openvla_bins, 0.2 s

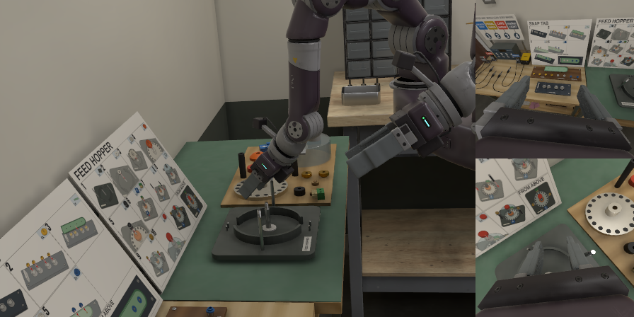R 33 67 1543, -48 61 63, 57 -32 75, 46. L 174 4 961, -81 55 19, 15 -12 98, 94. Base. Camera 678, -10 -94 -33

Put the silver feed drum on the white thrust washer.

116 110 159 129 136 132 125 128 128 128 128 128 128 255 128 128 128
